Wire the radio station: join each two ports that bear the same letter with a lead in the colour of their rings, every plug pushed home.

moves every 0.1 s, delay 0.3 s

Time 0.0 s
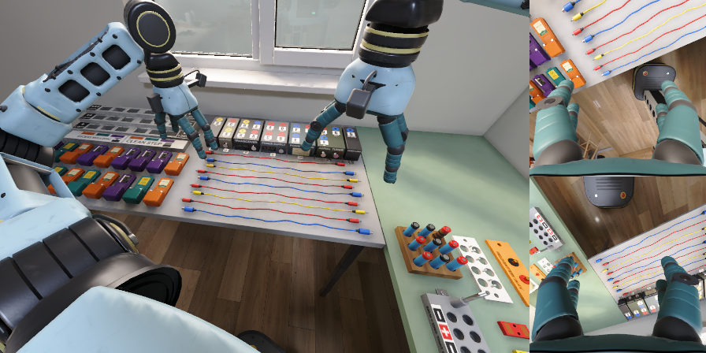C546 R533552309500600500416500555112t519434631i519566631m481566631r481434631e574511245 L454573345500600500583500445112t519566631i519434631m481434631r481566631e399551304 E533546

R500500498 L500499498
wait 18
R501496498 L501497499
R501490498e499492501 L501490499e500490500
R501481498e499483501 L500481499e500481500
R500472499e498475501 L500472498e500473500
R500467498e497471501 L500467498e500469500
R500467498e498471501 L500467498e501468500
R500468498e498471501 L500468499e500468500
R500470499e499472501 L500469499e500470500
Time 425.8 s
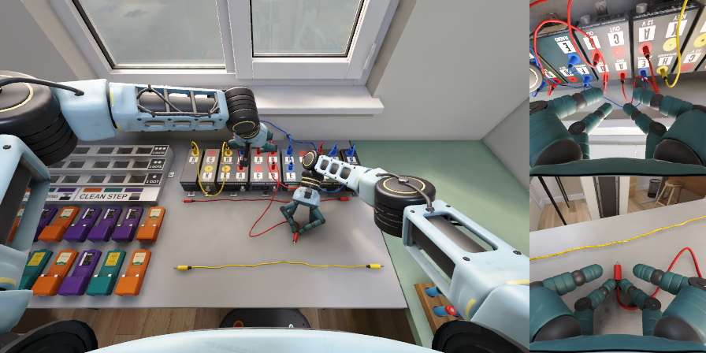C553 R525652307472550418405500533032t519476609i519525609m481509632r481490632e563584291 L493609358510588547402501518032t519524609i519476609m481484631r481516631e422541297 E500553

R500498497m497503501r496496502
R500494498m497503501r496496502
R501488500e506491504
R501483501m500500501r500500501
R502481503r500501500
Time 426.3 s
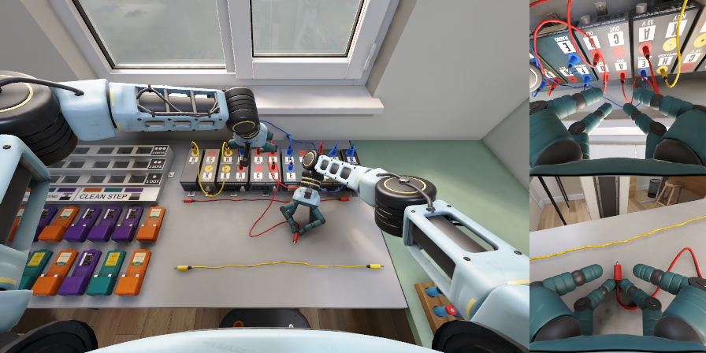C553 R525652307472550418405500533032t519476609i519525609m481511633r481489633e564584291 L493609358510588547402501518032t519524609i519476609m481484631r481516631e422541297 E500553

R502483503m500499500
R502487503
R501491502
hold
hold
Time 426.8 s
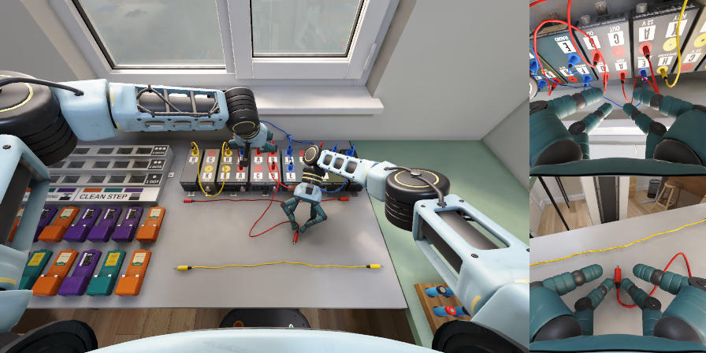C553 R525646308472550418406500533032t519476609i519525609m481512634r481487634e567580292 L493609358510588547402501518032t519524609i519476609m481484631r481516631e422541297 E500553

hold
hold
Rm500502498r500499497
hold
Rm500502498
hold
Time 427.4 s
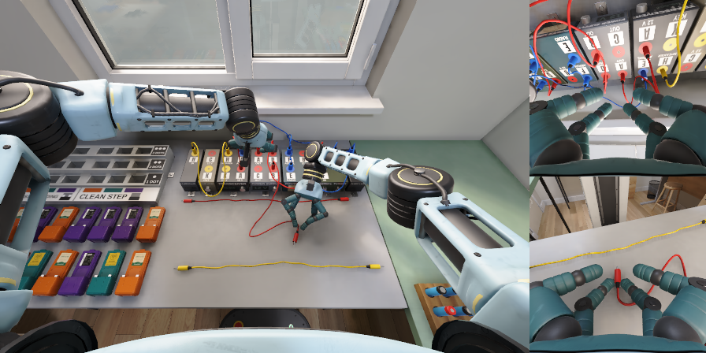C553 R526644309472550418406500533032t519476609i519525609m481512633r481487634e568579292 L493610358510588547402501518032t519524609i519476609m481484631r481516631e422541297 E500553

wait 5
R500501496
R499505493
R498510491
R498514491
R498516493
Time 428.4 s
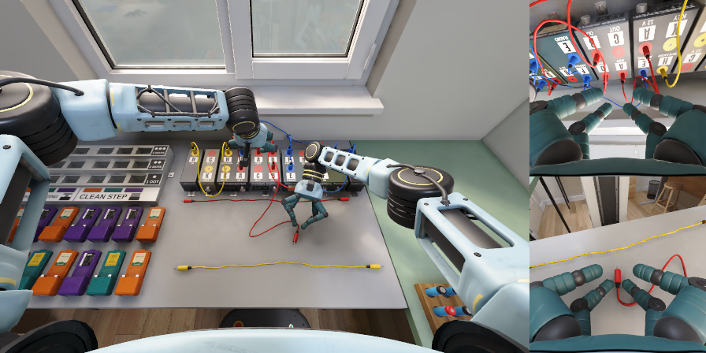C553 R526645309472550418406500533032t519476609i519525609m481514631r481486631e568579292 L493610358510588547402501518032t519524609i519476609m481484631r481516631e422541297 E500553

R499515495
R500512496
R500508498
hold
hold
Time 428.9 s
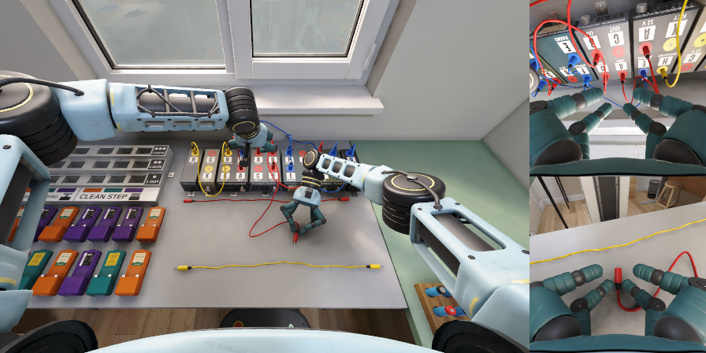C553 R525650306471550418406500533032t519476609i519525609m481514631r481486631e566582291 L493610358510588547402501518032t519524609i519476609m481484631r481516631e422541297 E500553

R500500498
Rm500501500
hold
Rr500500499
Rm500489498r500512498
hold
Rr500511498
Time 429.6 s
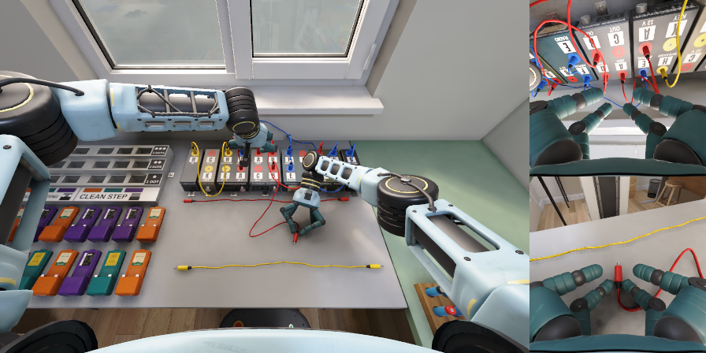C553 R525652306472550418406500533032t519476609i519525609m481514631r481486631e564583291 L493610358510588547402501518032t519524609i519476609m481484631r481516631e422541297 E500553

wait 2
Rm499493498
Rm499493498
Rm499493498
Rm499494498
Rm499494498
Rm499494498
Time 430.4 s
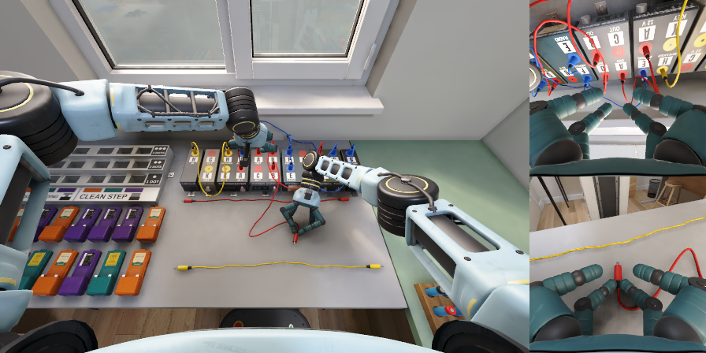C553 R525652307471550418406500533032t519476609i519525609m481510632r481491631e564583291 L493610358510588547402501518032t519524609i519476609m481484631r481516631e422541297 E500553

Rm499494498
Rm499494498
Rm499494498
Rm499494498
R500498498m499494498
R500495498m499495498
R500490499m498495498
R501485500m498494498
R502482502m498494498
R502482503m498494498r500506498
R502485504m498493498
R501489503m498493498
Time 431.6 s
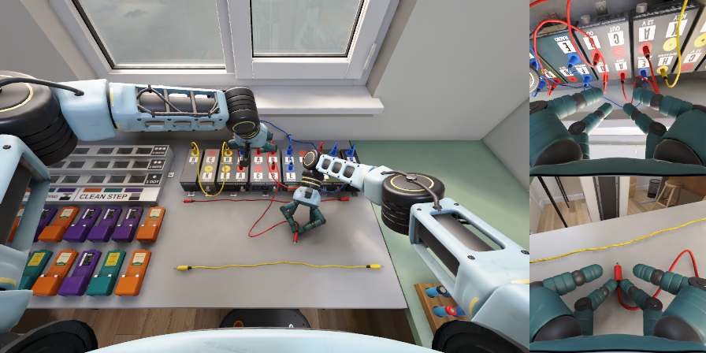C553 R525650307472550418406500533032t519476609i519525609m481511632r481492631e567582291 L493610358510588547402501518032t519524609i519476609m481484631r481516631e422541297 E500553

R501493501
hold
hold
hold
R501492499
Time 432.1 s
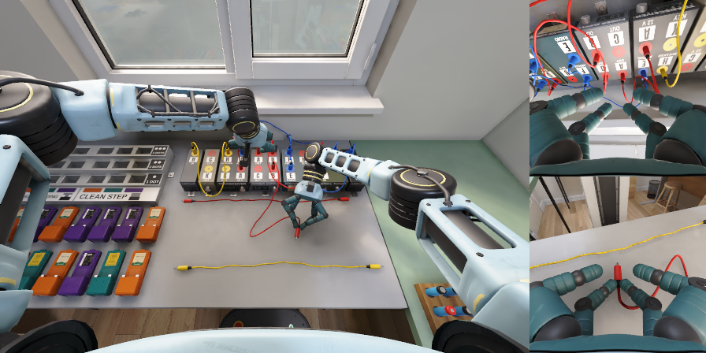C553 R526645308472550418406500533032t519476609i519525609m481510632r481491632e569580292 L493610358510588547402501518032t519524609i519476609m481484631r481516631e422541297 E500553

R501483500502500500500
R503467505506498500500e521475505
R505454511512495501500
R508444521521492502500
R509442528528489503500
